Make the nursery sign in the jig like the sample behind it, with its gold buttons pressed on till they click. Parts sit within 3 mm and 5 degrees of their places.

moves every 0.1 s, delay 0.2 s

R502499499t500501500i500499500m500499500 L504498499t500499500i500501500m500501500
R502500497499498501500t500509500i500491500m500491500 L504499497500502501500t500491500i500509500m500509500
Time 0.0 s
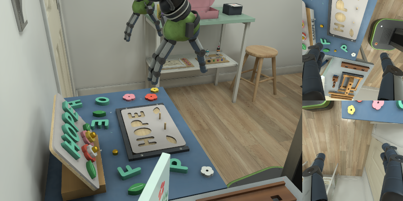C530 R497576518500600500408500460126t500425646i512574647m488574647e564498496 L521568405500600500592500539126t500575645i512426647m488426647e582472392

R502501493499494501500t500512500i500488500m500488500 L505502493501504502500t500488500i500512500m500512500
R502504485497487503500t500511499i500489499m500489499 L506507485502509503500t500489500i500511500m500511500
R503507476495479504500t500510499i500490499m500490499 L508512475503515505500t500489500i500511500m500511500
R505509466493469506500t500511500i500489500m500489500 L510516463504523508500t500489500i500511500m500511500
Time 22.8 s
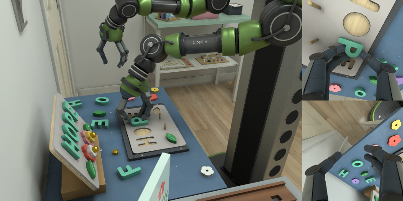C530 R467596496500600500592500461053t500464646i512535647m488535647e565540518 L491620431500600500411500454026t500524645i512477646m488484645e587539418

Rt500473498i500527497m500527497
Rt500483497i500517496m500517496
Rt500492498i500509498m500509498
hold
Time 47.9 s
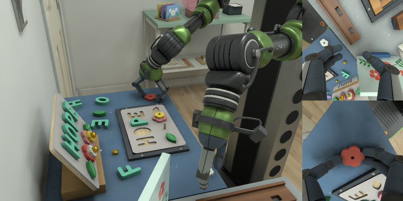C530 R504627476499600500592501462039t500471629i512527630m488527630e570539531 L531596347500600500455500411045t500532645i512469646m488469646e605540418

R509478455m500496499
R512483440
R514488433
R515489430
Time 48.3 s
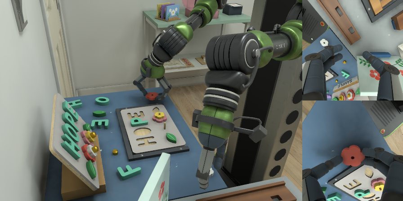C530 R506621466499600500592501462039t500471629i512527631m488527631e567539530 L531596347500600500455500411045t500532645i512469646m488469646e605540418

R515489430
R515489430
R514489431
R513492438
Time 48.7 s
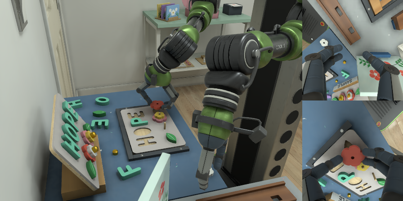C530 R510617443499600500592501462039t500471629i512527631m488527631e558541516 L531596347500600500455500411045t500532645i512469646m488469646e605540418

R511498449
R508503466
R504503482
hold
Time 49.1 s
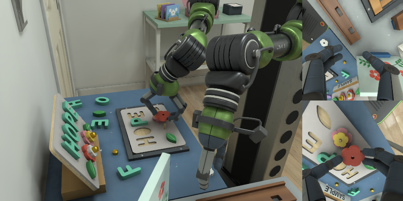C530 R513615423500600501592501462039t500471629i512527631m488527631e553539499 L531597346500600500455500411045t500532645i512469646m488469646e605540418

hold
hold
hold
R501501501
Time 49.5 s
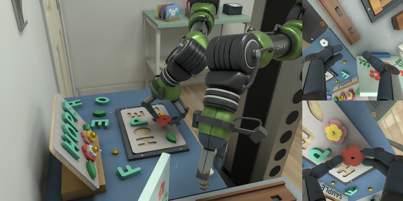C530 R514616420500600500592500462039t500471629i512527631m488527631e552538494 L531596347500600500455500411045t500532645i512469646m488469646e605540418

R501502500
R502504500
R501505500
R501508501
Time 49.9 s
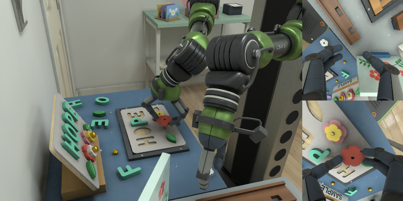C530 R514617420500600500592500462039t500471629i512527631m488527631e552538494 L531597347500600500455500411045t500532645i512469646m488469646e605540418

R500510501
R501514502
R500516501
R501513501
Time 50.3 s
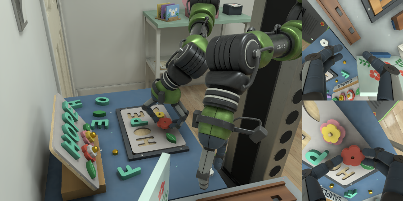C530 R514620420500600500592500462039t500471629i512527631m488527631e552537493 L531596347500600500455500411045t500532645i512469646m488469646e605540418

hold
hold
hold
hold
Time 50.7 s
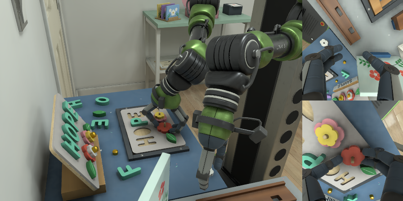C530 R514623420500600500592500462039t500471629i512527631m488527631e551537491 L531597346500600500455500411045t500532645i512469646m488469646e605540418

Lt500503501i500498501m500497501
Lt500513503i500487503m500487503
Lt500525504i500475503m500477503
Lt500532501i500464500m500465500
Lt500528498i500473498m500469498
Lt500519496i500482496m500481497
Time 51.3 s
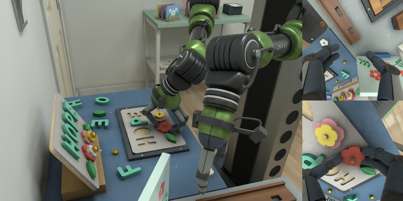C530 R514623420500600500592500462039t500471629i512527631m488527631e551537491 L531597347500600500455500411071t500545648i512456650m488457649e605540418

Lm500492497
Lm500497499
hold
Rt500502499i500498499m500498499 Lt500492500i500508500m500508500
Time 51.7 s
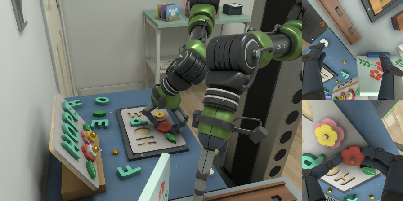C530 R514623420500600500592500462039t500471629i512527631m488527631e551537491 L531596347500600500455500411126t500573646i512428647m488428647e605540418

Rt500499500i500499500m500499500 Lt500488500i500512500m500512500
Rt500498500i500502500m500502500 Lt500488500i500512500m500511500
Rt500498500i500503500m500503500 Lt500489500i500511500m500510500
Rt500497502i500504500m500505500 Lt500489500i500511500m500511500
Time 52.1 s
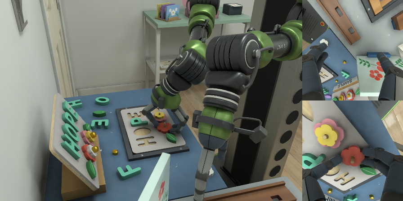C530 R514623420500600500592500462040t500470629i512528631m488527631e551537491 L531596347500600500455500411111t500565646i512437647m488436647e605540418

Rt500497502i500504501 Lt500489500i500511500m500510500
Rm500503501 Lt500489500i500511500m500510500
Lt500489496i500511495m500510498
Lt500489491i500512490m500511494
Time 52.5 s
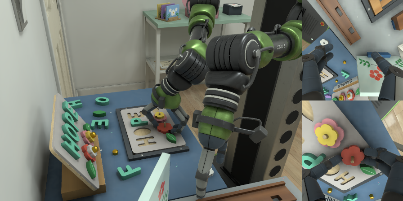C530 R514623420500600500592500462047t500468630i512532631m488532631e551537491 L531596347500600500455500411085t500551646i512450647m488448647e605540418

Rt500498501 Lt500487484i500513485m500512488
Lt500488488i500511489m500512486
Lt500490493i500508494m500511490
Lt500497498i500503498m500503495
